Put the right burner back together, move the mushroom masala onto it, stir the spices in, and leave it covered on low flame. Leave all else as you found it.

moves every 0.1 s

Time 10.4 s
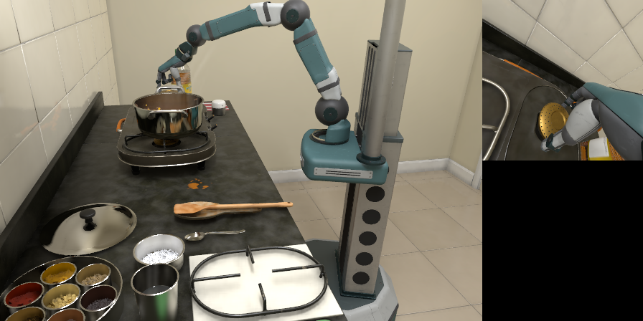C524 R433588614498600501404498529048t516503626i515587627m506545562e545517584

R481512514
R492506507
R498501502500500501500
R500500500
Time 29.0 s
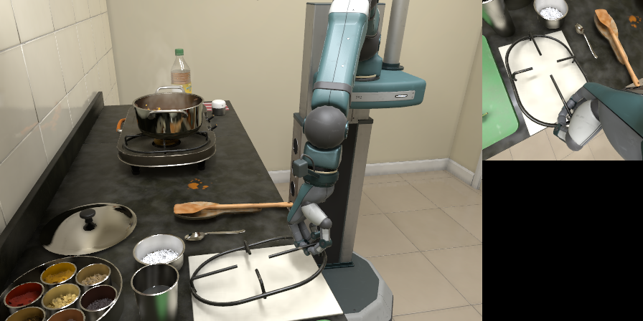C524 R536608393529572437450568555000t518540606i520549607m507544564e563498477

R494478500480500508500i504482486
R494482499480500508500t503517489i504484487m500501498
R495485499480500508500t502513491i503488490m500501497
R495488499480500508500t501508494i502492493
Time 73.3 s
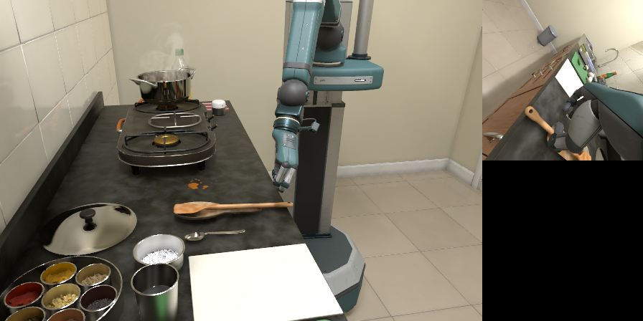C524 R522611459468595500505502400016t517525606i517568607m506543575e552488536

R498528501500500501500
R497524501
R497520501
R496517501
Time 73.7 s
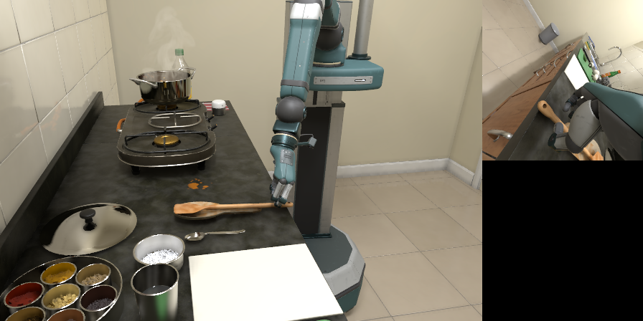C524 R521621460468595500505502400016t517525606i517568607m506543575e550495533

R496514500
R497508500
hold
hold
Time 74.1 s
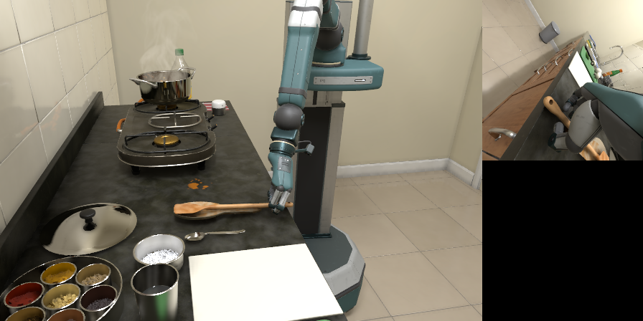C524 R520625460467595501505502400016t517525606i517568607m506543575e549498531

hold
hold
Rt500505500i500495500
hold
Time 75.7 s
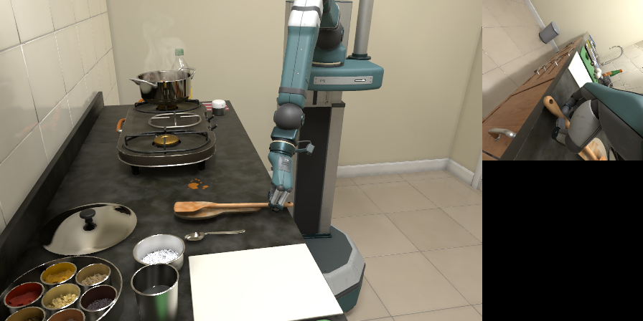C524 R520625460467594501505502400001t517534606i518557608m506543573e549498531

Rt502513493i503485491m500500497
Rm500500497
Rm500500497
Rm500500497
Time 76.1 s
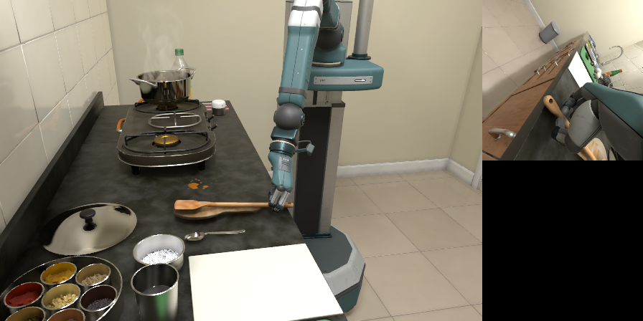C524 R520625460467595501505502400000t518534606i519556608m506543569e549498531

hold
R500496499503500499500m500500497
R500489498508501496500
R500481496514500494500m500500497
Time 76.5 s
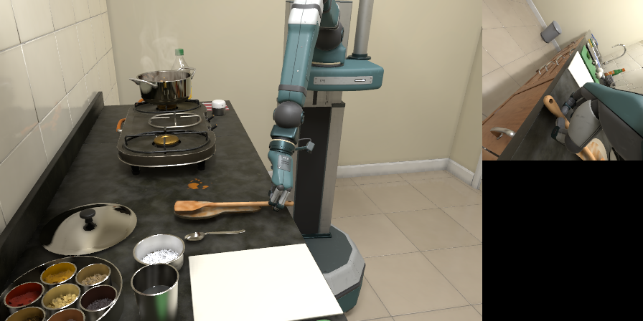C524 R520623459469595505504507400000t518534606i519556609m506543565e549497532

R500478497519500493500
R499469498518499494500
R499457499512499496500m500501499
R499446500506500498500
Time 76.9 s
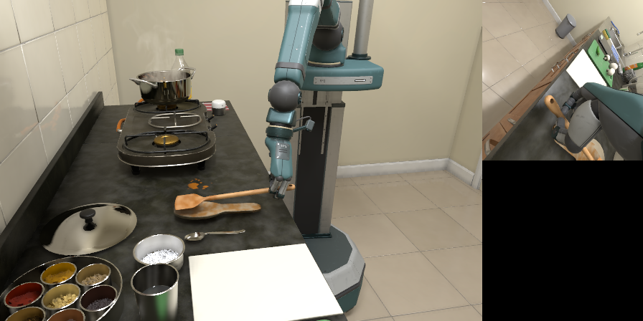C524 R520611459477594526507528404000t518534606i519556609m506543563e550493534

R499442501
R496444505500502499500
R491447511498506499500
R483453520497511498500
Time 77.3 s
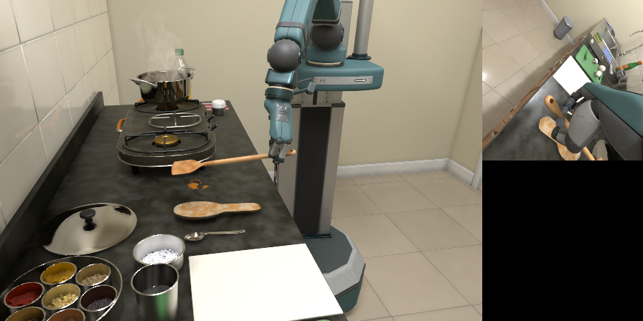C524 R519588461479594527503528404001t518534606i519556609m506544563e553480542

R476462531495516497500
R470471538494520497500
R467475541493522497500
R466476542493523497500
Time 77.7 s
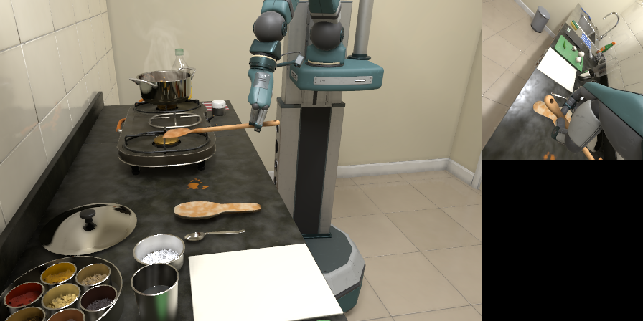C524 R511576473488596524483522404001t518534606i519556609m506544563e552468556

R466476543492523497500
R466477543492523497500
R466477543492522497500
R467477543493522497500
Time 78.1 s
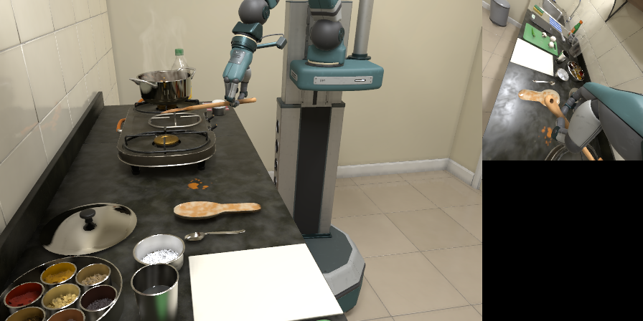C524 R497565492500599513449511414001t518534606i519556609m506544563e552460570

R467477543492522498500
R467477543492523498500
R468477543492523498500
R468478543491522498500
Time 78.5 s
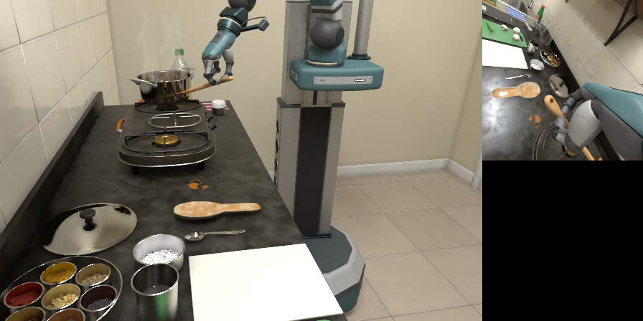C524 R485556508505600500425504434001t518534606i519556609m506544563e555455582

R468478543491522499500
R468478544491522499500
R468477544491522499500
R468477544491522500500
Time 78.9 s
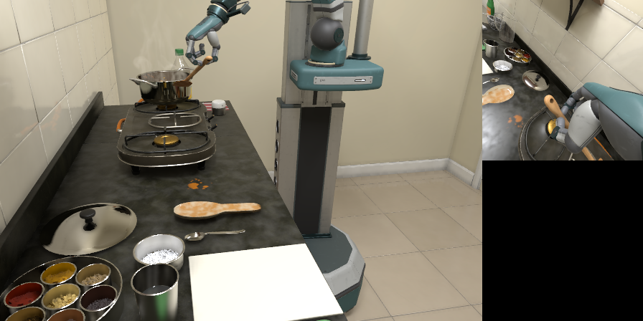C524 R473546524505599485408498461001t518534606i519556609m506544563e559452591

R468478544490522500500
R468478545490522500500
R469477545490522501500
R469477545490521501500
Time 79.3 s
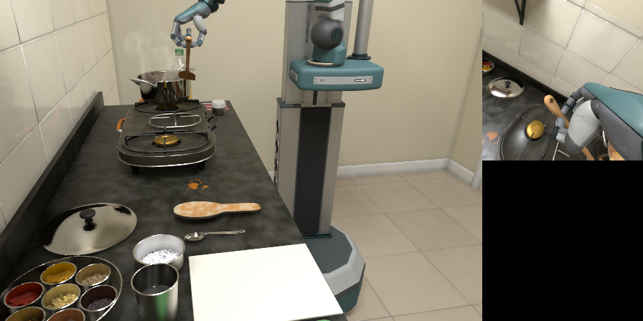C524 R461537541498595470401495491001t518534606i519556609m506544563e562450596

R469477545490521501500
R469478546489521502500
R469478546489521502500
R469477545489520503500
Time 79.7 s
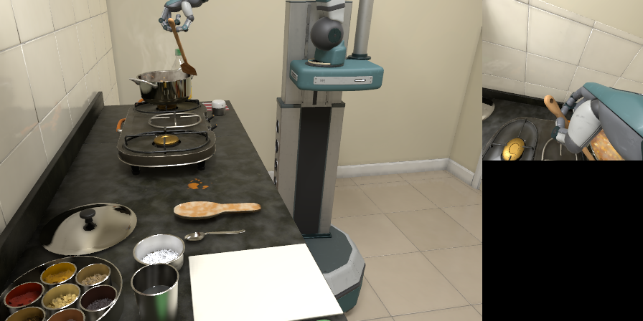C524 R449528558485589458403494522001t518534606i519556609m506544563e563450600

R469477545489520503500
R469477545489519503500
R470477545489519504500
R470478544489518504500
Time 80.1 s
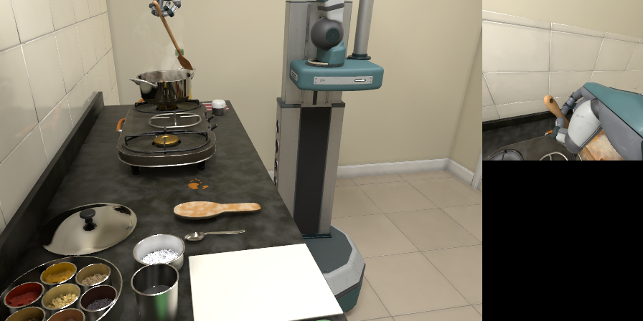C524 R436518575469581450413496548001t518534606i519556609m506544563e562450601

R471479543489517504500
R474481539490515504500
R479484532492512504500t501513494i503485490m500501500
R487490522495508503500
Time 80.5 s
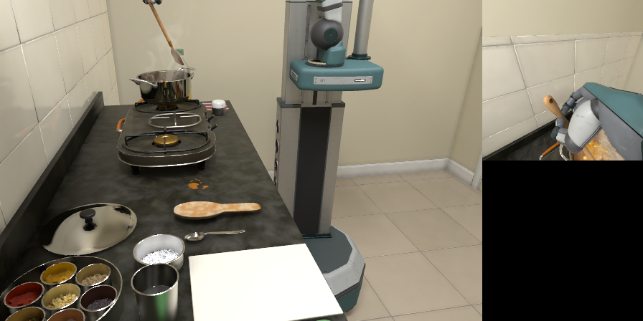C524 R425510590454571447425500566001t518534606i519556609m506544563e558451603

R494495512
hold
hold
hold
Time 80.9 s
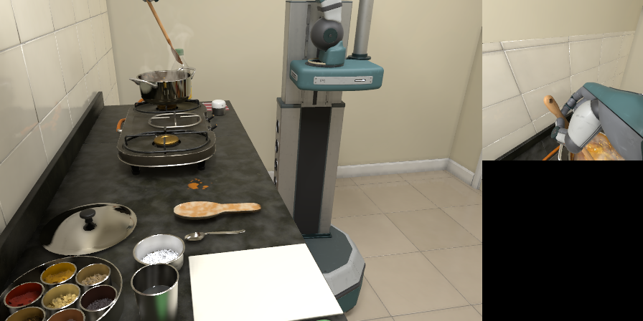C524 R423508593451570448427500568001t518534607i518556608m506545563e557451603

hold
R497512509500502500500
R494524517500504500500
R493535518
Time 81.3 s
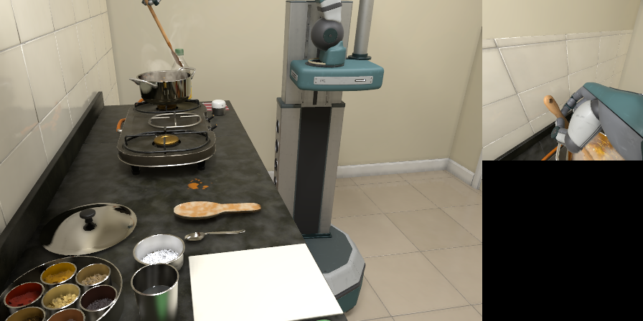C524 R423511595450570448428500569001t518534607i518556608m506545563e555452604

R495538513500502500500
R499541507
R500540503500501500500
R501541501
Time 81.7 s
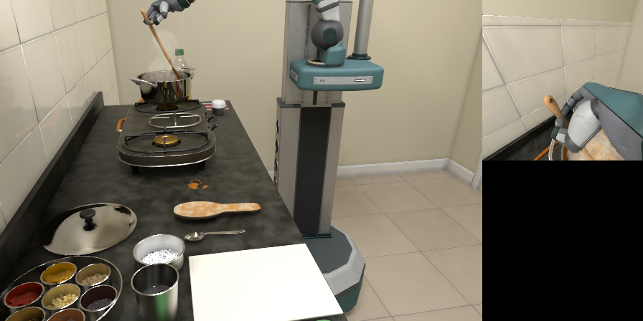C524 R421529600449570450430500571001t518534607i518556608m506545563e548454605

R498540502500501499500
R489533506498502495500
R478526512496505490500
R470519517495507486500
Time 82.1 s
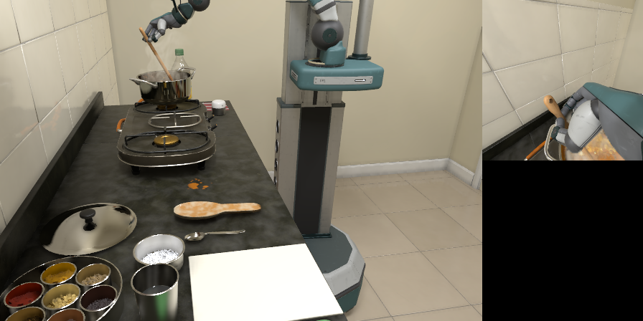C524 R417543602452571449433507574001t518534607i518556608m506545563e538458605

R468517520494508484500
R468518523494509483500
R469520524494510483500
R471523525494510484500
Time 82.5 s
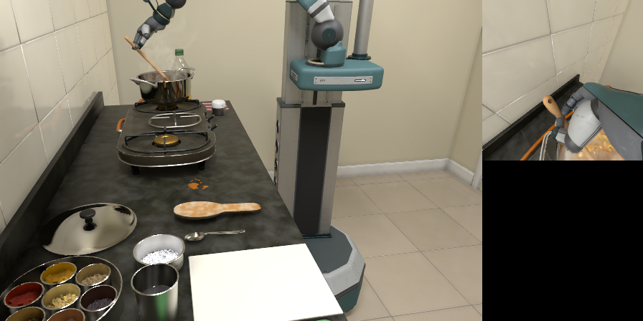C524 R404550610463577447446528579001t519534607i519556608m506545563e523469609

R474525526494510484500
R478526524495510485500t499514492i503486490
R481526523495509486500
R485524520496508488500
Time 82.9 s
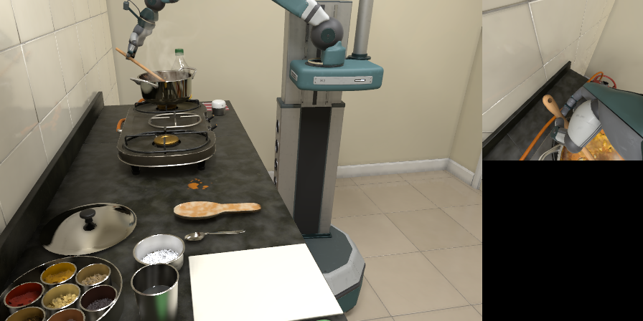C524 R395560620473579446464544582001t519534607i519555608m506545563e508486613

R488522517497507490500
R490520515497507492500
R491516513498506493500
R494510508499504496500
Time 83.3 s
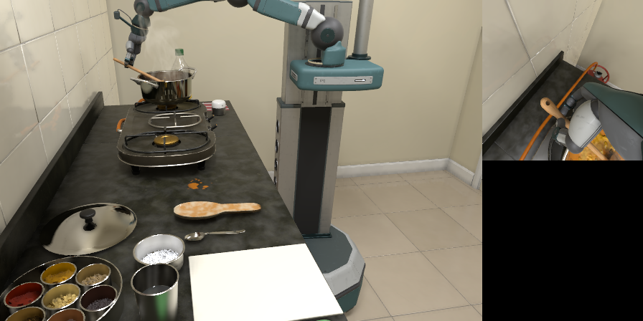C524 R390568626478580444478552583001t517534606i519556608m506545563e499503617

hold
R500500500500500500500
hold
hold
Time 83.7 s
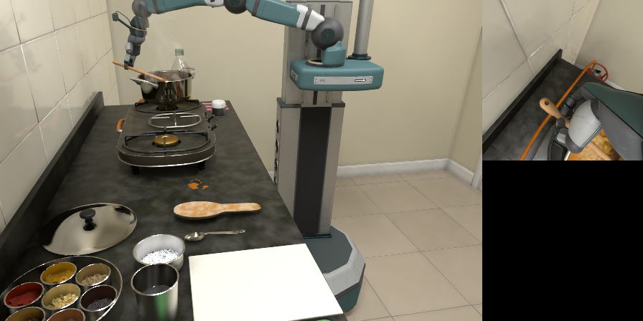C524 R390569627478580444480553583001t517535606i519555608m506545563e498506617

hold
hold
R500499500
hold
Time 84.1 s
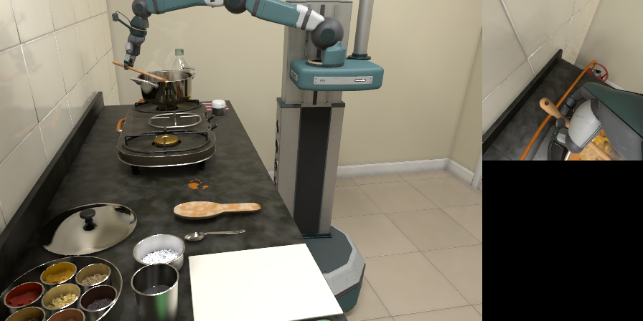C524 R390569627478580444480553583001t517535606i519555608m506545563e498506617

hold
hold
hold
hold
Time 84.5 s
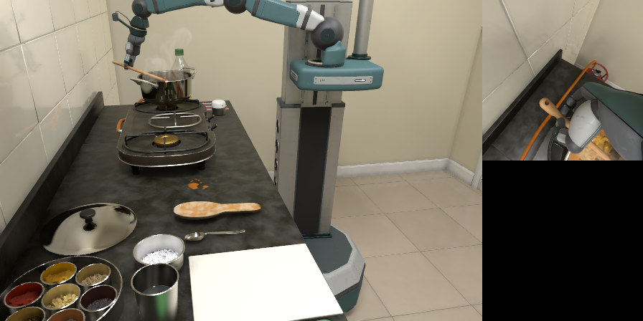C524 R390569627478580444480552583001t517535606i519555608m506545563e498506617

hold
Rt502513493
hold
hold
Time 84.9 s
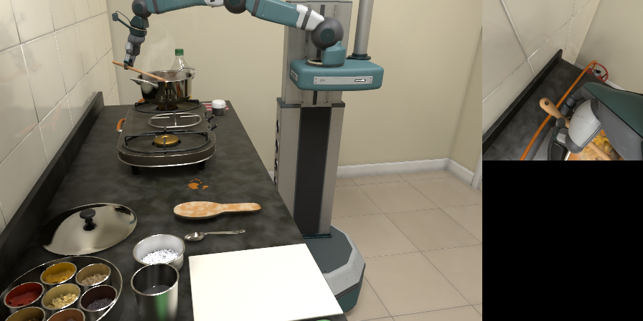C524 R390569627478580444480552583001t517535606i519555608m506545563e498506617

Rt501507497i501492495
Rt500501500i500499500
Rt500498500i500502500
Rt500496501i500504500
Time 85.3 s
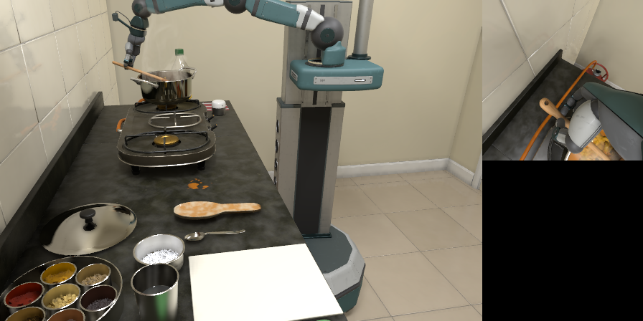C524 R390569627478580444480552583002t517534607i519557609m506545563e498506617

Rt499492500i499511499m500499502
Rt499490499i498515499m500499506
Rt499491500i498510499
Rt500497500m500500506
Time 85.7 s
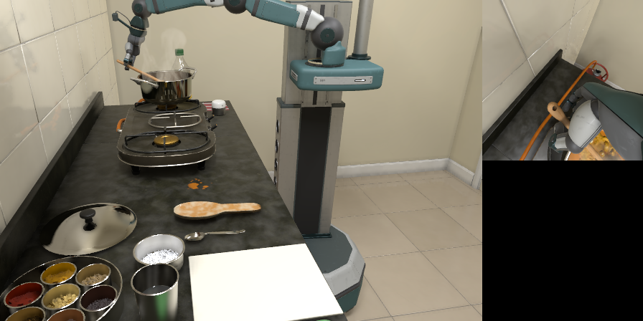C524 R390569627478580444480552583018t516524606i517570608m506544568e498506617

Rm500500506
Ri500499500
hold
Rt500501500
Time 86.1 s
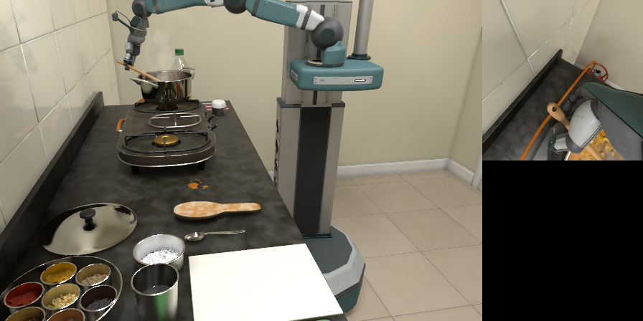C524 R390569627478580444480552583018t517524607i517570607m506544573e498506617

Rm500500501
hold
hold
R504489507500502501500
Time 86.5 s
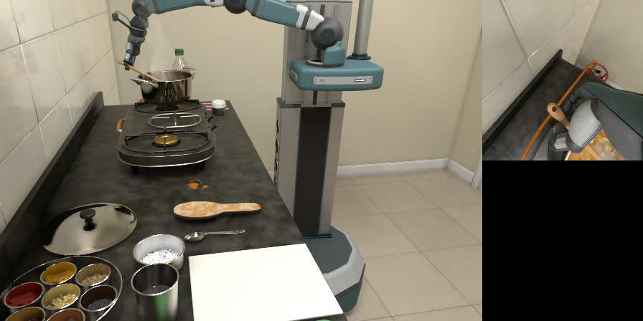C524 R390569627478580444480552583017t517524607i517569607m506544574e498506617

R508479514500505503500
R512477514499509508500
R515485508498511511500
R514492503498511512500
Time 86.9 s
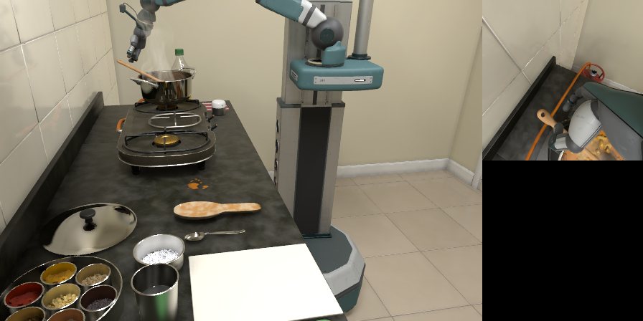C524 R393562631465576446484552584017t517524607i517569607m506544574e505491618

R511495502498508510500
R506498502499504505500
hold
hold
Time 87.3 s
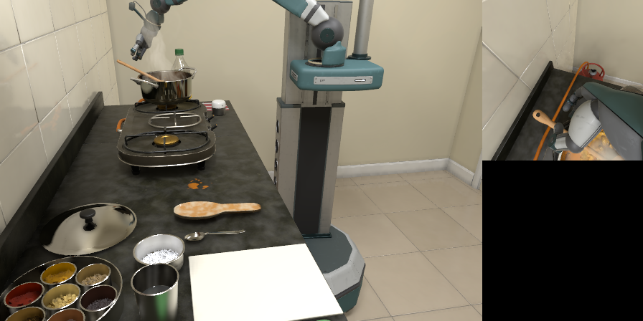C524 R396560632454572448485552584017t517524607i517569607m506544574e510483617

R500500500500500500500
R501500500
hold
Ri500501501
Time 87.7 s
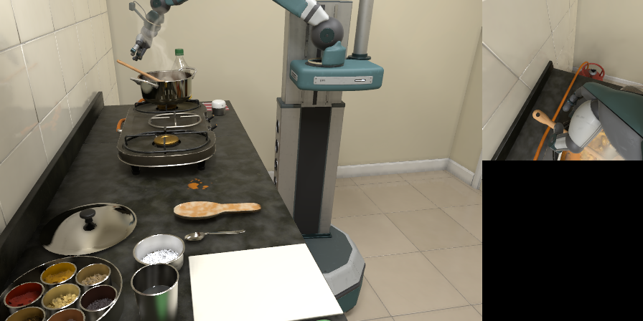C524 R396560632454572448485552584017t517524607i517569607m506544574e510483617

Rt513506503i499509505m500500505
Rt536524500i500531509m498510532
Rt548543490i502556501m497554551
Rt538557475i508560487m498598531
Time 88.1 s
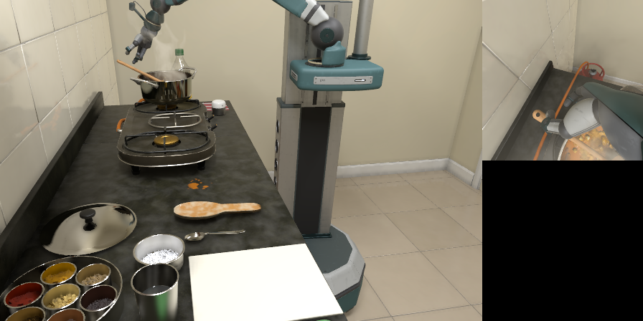C524 R396560632454572448485552584018t549543609i516599617m504553606e510483617

Rt509559466i510543481m500600497
Rt492544471
Rt489523485i504504496m501518487
Rt494507496i501492506m500497502
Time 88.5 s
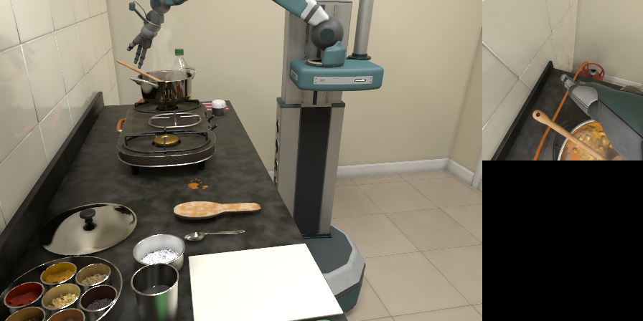C524 R396560632454572448486552584029t561602574i526641599m504651605e510483617

Rt500498503i499470514m500477513
Rt503496504i497452509m500455512
Rt503496503i497454501m501445502
Rt503497502i498470495m501457493
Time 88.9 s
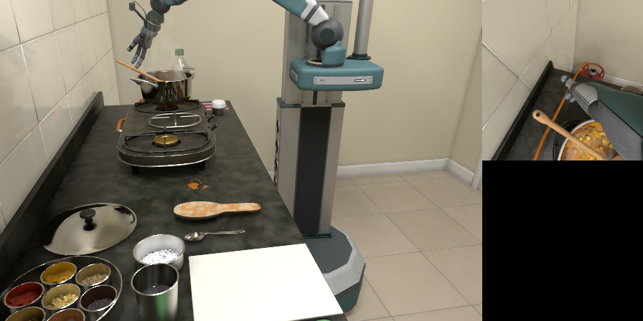C524 R396560632454572448485552584000t561600577i524603612m504617620e510483617

Rt503497501i500488496
Rt503497501i500493496
Rt502498502
R499501499
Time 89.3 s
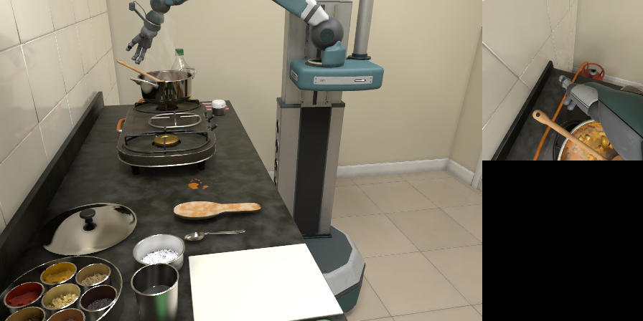C524 R396560632454572448485552584000t564596579i523581605m505585611e510483617

R495508491501496499500
R490517482502492498500
R487523478502492498500t500499500
R487524479501495499500t501499500
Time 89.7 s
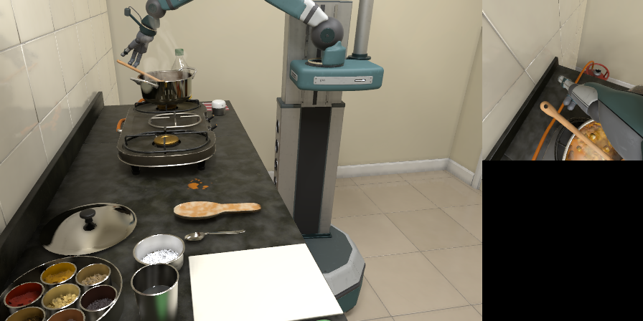C524 R393566626460574446480550584000t565596580i523580605m505585611e506488616

R491518480500497500500t500499500
R495510480
R497503487499500501500t499500500
R499501494
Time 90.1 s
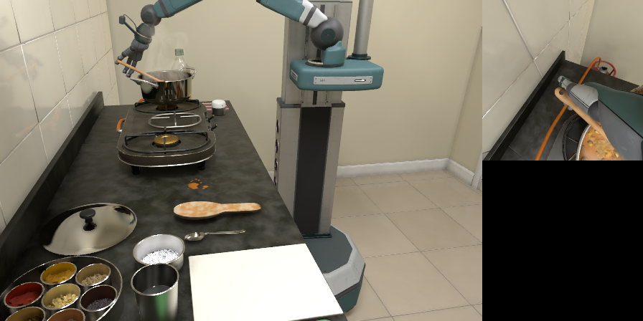C524 R390571619461574445477551583000t565595580i523580605m505585611e504492613

R500500500500500500500
hold
hold
Ri500487493m500485492
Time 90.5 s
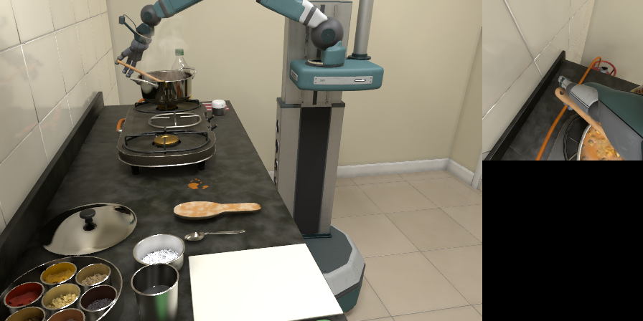C524 R390571619461574444477551583000t564595580i523580605m505585611e504492613

hold
Ri499488492m500486492
Ri499490491m500489490
Ri500491491m500490490
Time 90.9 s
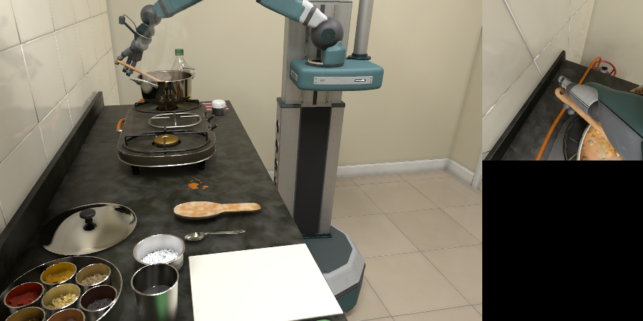C524 R390571619461574444477551583000t564595580i522567597m505569603e504492613

Ri500492490m500491489
Ri500500501m500492489
Ri500502503m500493489
Rm500493488
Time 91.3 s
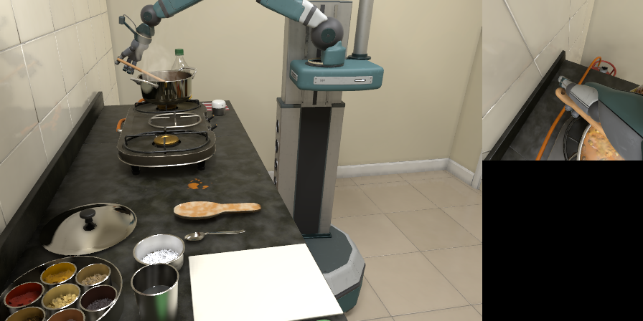C524 R390571619461574444478551583000t564595580i522560591m505556587e504492613

Ri500499498m500500499
Rm500499498
Ri500497496m500499497
Rt497502499i500496496m500498496
